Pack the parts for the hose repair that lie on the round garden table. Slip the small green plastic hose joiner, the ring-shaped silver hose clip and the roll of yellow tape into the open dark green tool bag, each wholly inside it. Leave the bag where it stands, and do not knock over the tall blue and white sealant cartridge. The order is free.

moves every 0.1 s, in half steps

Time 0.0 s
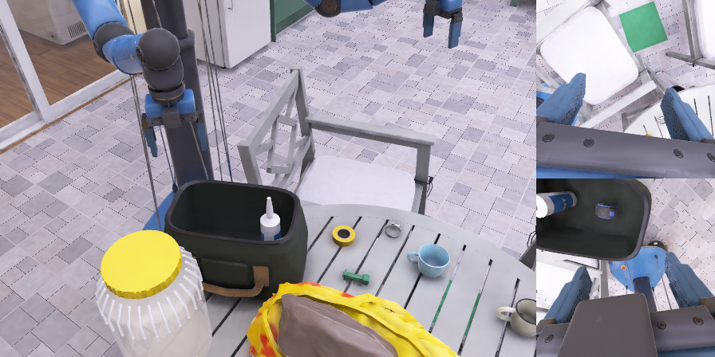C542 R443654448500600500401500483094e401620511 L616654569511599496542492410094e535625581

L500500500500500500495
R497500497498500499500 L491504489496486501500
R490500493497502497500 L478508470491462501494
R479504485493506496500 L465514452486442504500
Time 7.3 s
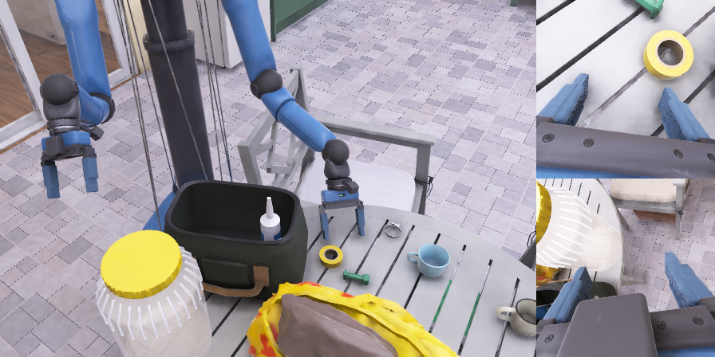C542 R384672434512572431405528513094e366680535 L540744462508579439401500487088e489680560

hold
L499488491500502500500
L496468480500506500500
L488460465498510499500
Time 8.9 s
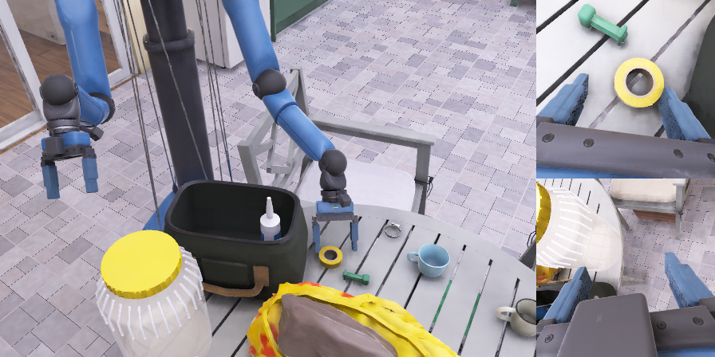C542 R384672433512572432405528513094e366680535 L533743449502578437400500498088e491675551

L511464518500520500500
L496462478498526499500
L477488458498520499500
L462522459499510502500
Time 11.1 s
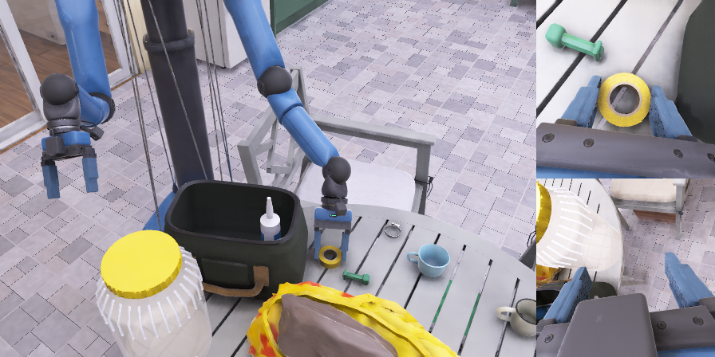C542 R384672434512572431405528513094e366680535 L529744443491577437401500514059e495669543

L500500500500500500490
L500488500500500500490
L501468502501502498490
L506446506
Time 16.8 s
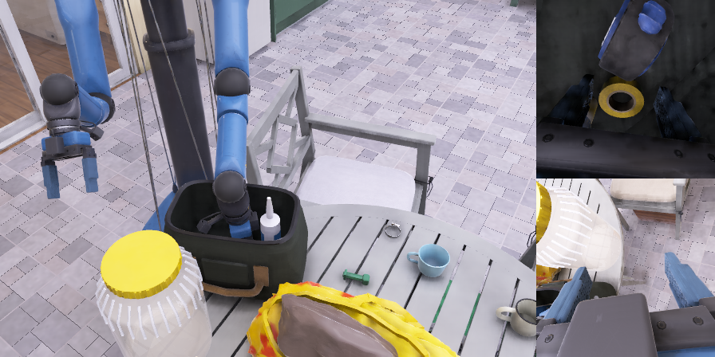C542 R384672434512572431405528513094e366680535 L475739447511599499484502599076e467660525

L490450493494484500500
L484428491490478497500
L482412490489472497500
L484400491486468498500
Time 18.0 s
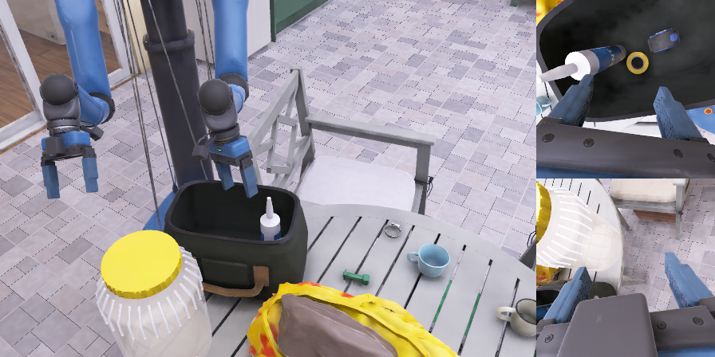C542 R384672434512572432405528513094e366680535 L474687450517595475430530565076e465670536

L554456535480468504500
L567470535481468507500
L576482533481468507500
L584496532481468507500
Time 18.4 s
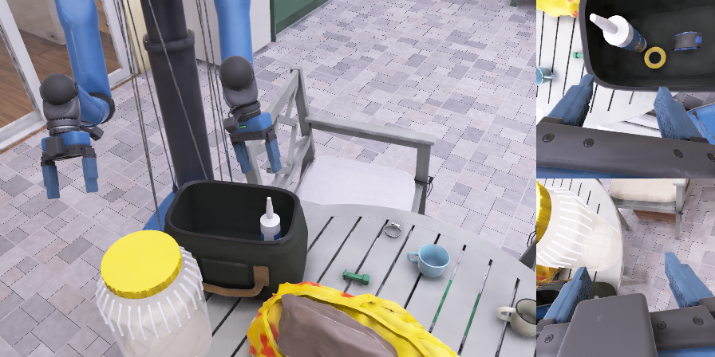C542 R384672434512572431405528513094e366680535 L489678458521591464414535537076e470674542

L591508532483468509500
L598520530483468509500
L601532525483468509500
L600542522484468510500
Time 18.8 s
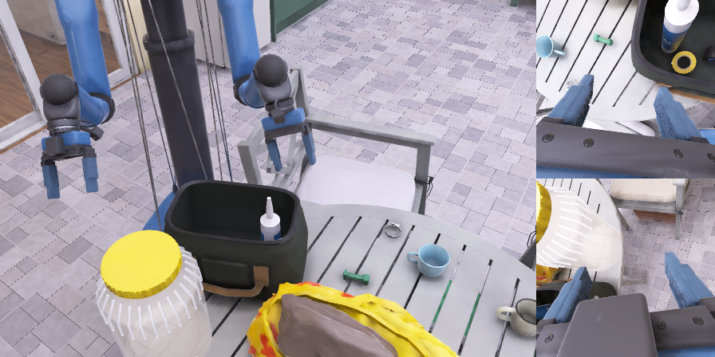C542 R384672434512572431405528513094e366680535 L510682465524587457406531510076e477679551

L597548519484470510497
L594556514485472508497
L593560511485474508497
L591564511485474508497
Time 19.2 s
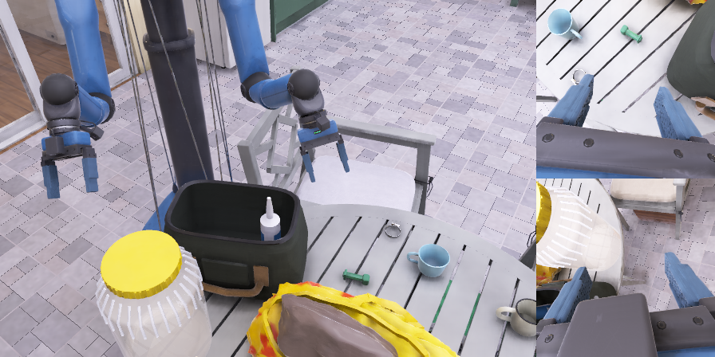C542 R384672434512572431405528513094e366680535 L531694468528584453404524486076e482681559

L589564508485474508497
L588566508485474508500
L586568505485476508500
L586570505487476509500
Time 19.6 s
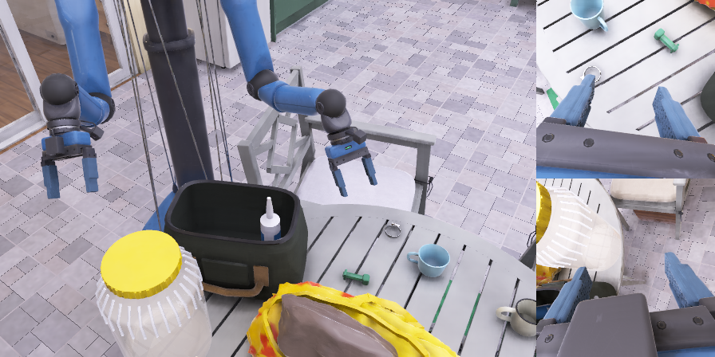C542 R384672434512572431405528513094e366680535 L551709470531580450407514465073e487681562

L584570505487476509500
L577566502485478508500
L570560503488480507500
L556546502490486505500
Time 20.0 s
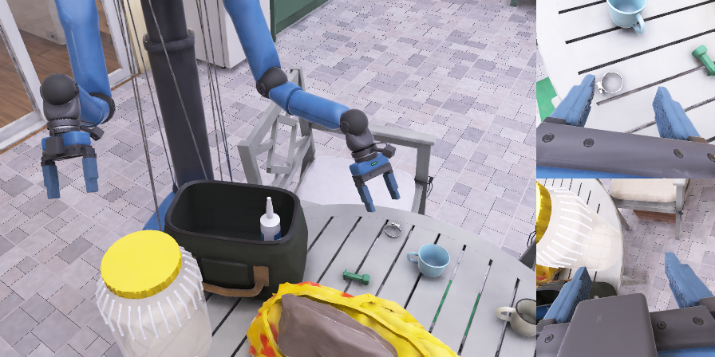C542 R384672434512572431405528513094e366680535 L566722471534578447413505451073e494678560

L541534502493490504500
L520518502495494503500
hold
hold
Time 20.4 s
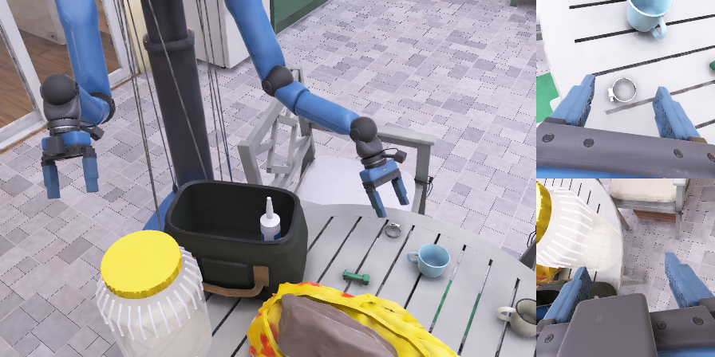C542 R384672434512572431405528513094e366680535 L574729471535576446417499445073e497677559

hold
L500500500
L504512495
L508534488
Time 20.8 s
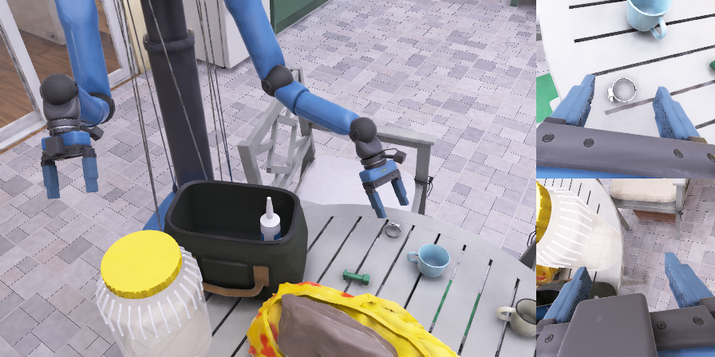C542 R384672434512572431405528513094e366680535 L574729471536576446417500445073e497676559

L509552484
L509556484
L508550486
L505538489
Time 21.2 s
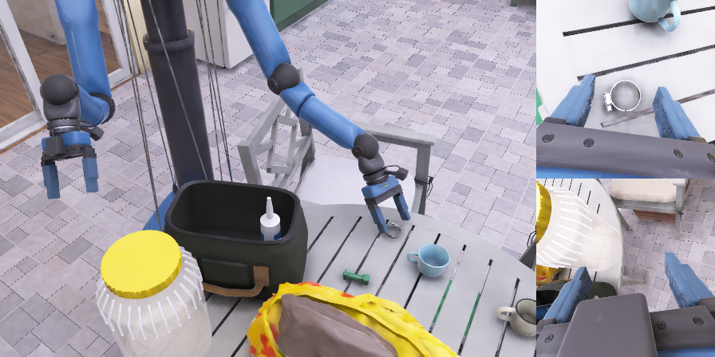C542 R384672434512572431405528513094e366680535 L576741467535576446417500445073e502672553

L502522494
L500508500
hold
hold
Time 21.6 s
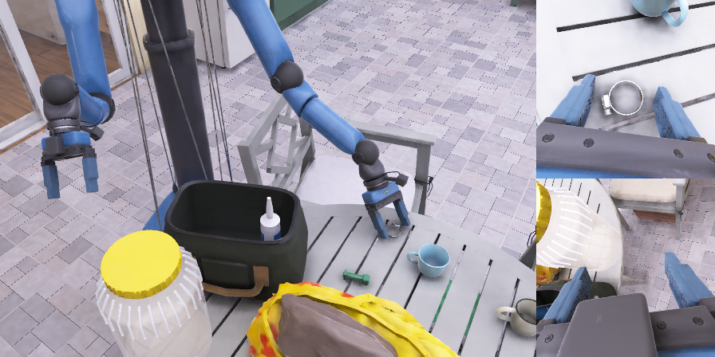C542 R384672434512572431405528513094e366680535 L577744467535576446417500445073e504670552

hold
L500500500500500500460
L500500500500500500460
L500498500500500500460
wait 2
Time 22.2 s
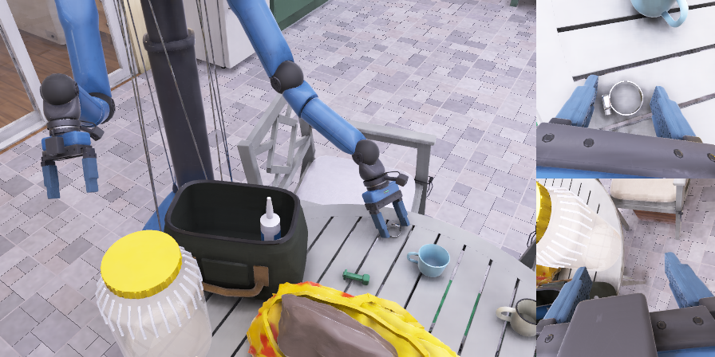C542 R384672434512572431405528513094e366680535 L577744466536576446417500445066e504670552

L500500500500500500460
L500500500500500500490
L500500500500500500490
L500490500500500500490
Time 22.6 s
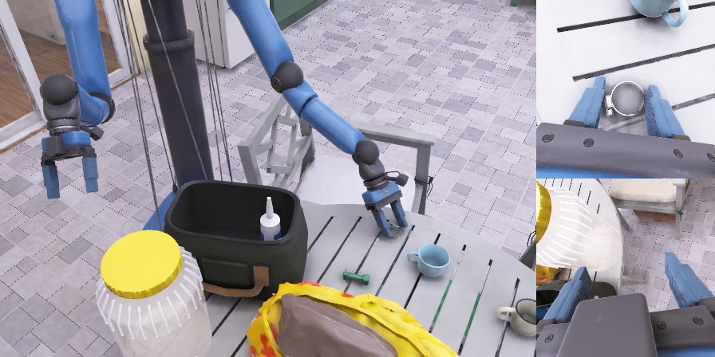C542 R384672434512572431405528513094e366680535 L577744467535576446417500445050e504670552

L498470499
L490446499502502501500
L480428498502504501500
L468416496504506499500
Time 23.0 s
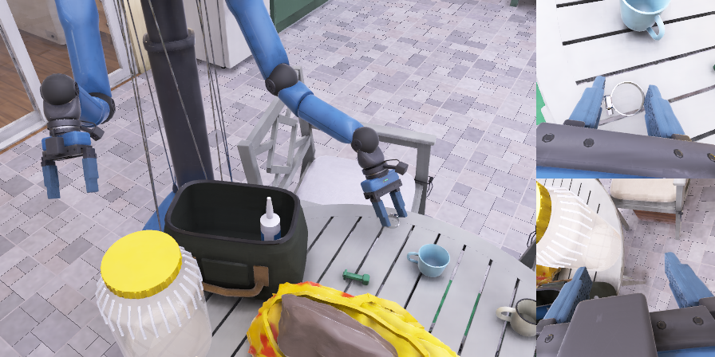C542 R384672434512572431405528513094e366680535 L574731466534577446416501446050e500674555

L454412494504510499500
L442412491506512500500
L434416490508514500500
L428420491508516500500
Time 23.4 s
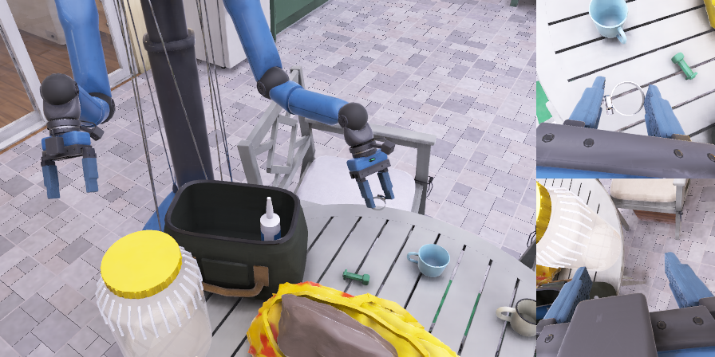C542 R384672434512572431405528513094e366680535 L562714465531579447412503453050e494677557

L423424491508518500500
L418428488508520502500
L412434486508520502500
L410438487510520501500
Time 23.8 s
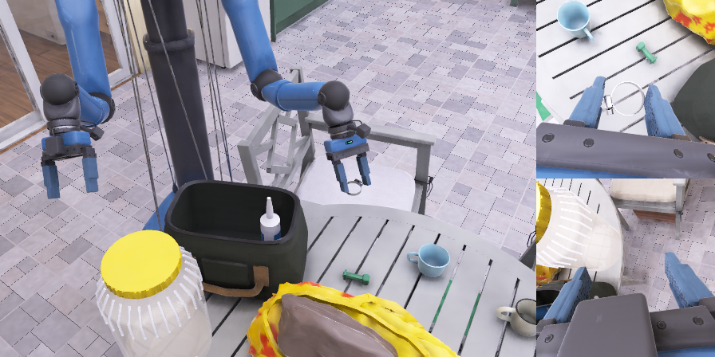C542 R384672434512572431405528513094e366680535 L542697462522583448405506468050e489678555

L408442487511522499500
L404446485511524499500
L402450485510524501500
L400454484511526499500
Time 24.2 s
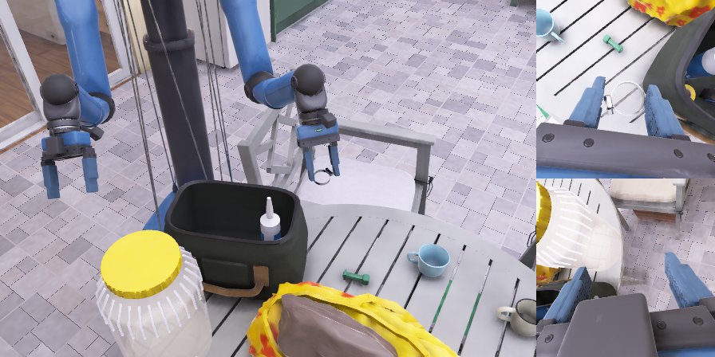C542 R384672434512572431405528513094e366680535 L524687460516586451402508483050e485677551

L396460483511528499500
L395466481513530500500
L395474481513532498500
L400484480516532496500
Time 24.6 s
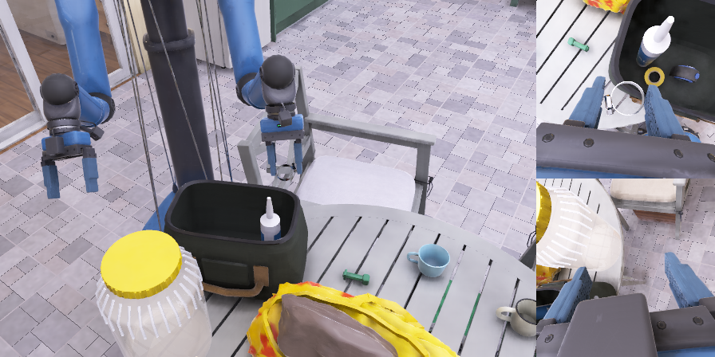C542 R384672434512572431405528513094e366680535 L499679455506590458401511509050e479674543

L412496481516530495500
L429502485514526496500
L449508491511522497500
L470506495507514498500
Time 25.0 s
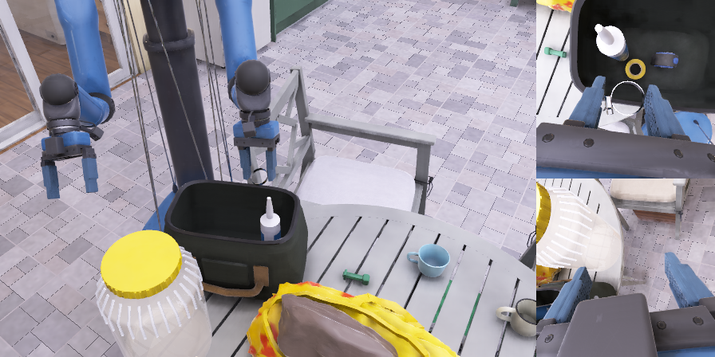C542 R383672433512572432405528513094e366680535 L485680453503594466404512526050e474670537

L488504498502506499500
hold
hold
hold
L486506498506508495500
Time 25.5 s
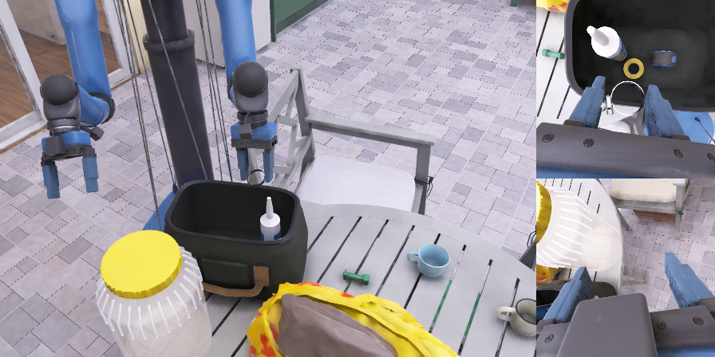C542 R384672434512572431405528513094e366680535 L484680452502594467405512529050e473670537

L472516496511516493500
L465524491514522490500
L462532488516526488500
L463540485518528489500
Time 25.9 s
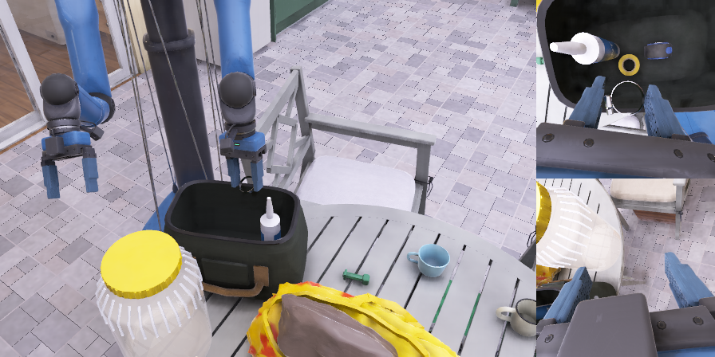C542 R384672434512572431405528513094e366680535 L477686450505597476412515545050e469668534

L469546484520530489500
L477550487520530489500
L483556488519530491500
L488562492519532493500
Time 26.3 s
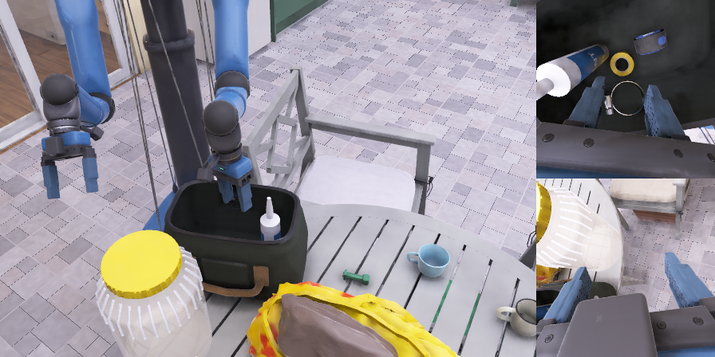C542 R384672434512572431405528513094e366680535 L471697447509599491426513566050e466664529

L495566496519532493500
L502576501520530496500
L507584504519528500500
L508592509515522505500
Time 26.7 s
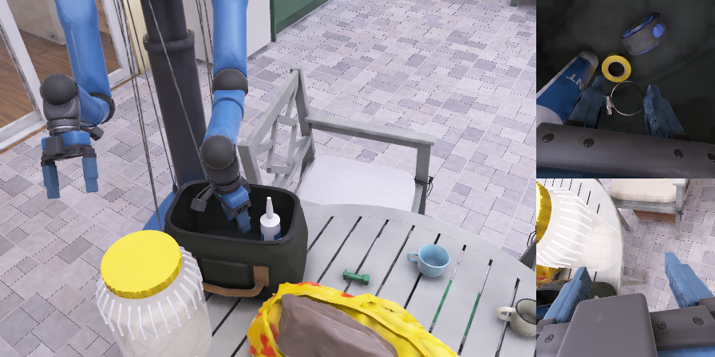C542 R384672434512572431405528513094e366680535 L471714447511599504444503583050e465660525

L505594512510514509500
L500584515505508512500
L494572513503502511500
L491552510501500511500
